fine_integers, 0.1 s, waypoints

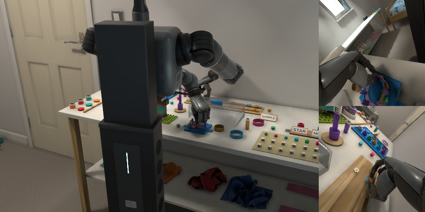R 647 -123 20, 2 0 -100, 15 99 1, 11, tips 17 27 108, 26 66 109, 6 44 72, -13 41 63. L 241 -192 39, -6 -7 -100, 72 68 -10, 0, tips 16 -35 123, 24 -55 125, 6 -45 64, -14 -43 56. Base. Camera -1179 -463 725, 88 29 -38, 30 -95 -3
64674,-12336,2015,2324,31127,84,1117,1699,2692,10753,2566,6559,10899,560,4360,7199,-1323,4083,6345,24144,-19219,3851,-12321,-28585,1443,0,1576,-3526,12293,2415,-5470,12528,560,-4520,6377,-1354,-4253,5606,0,0,0

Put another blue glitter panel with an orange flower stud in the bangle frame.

64924,-12467,2215,4682,30946,161,1189,1704,2623,10757,2591,6569,10896,560,4356,7359,-1337,4063,6541,24161,-19254,3842,-12323,-28586,1442,0,1936,-4607,12005,2322,-4350,12055,560,-4528,6379,-1327,-4140,5766,7,0,3
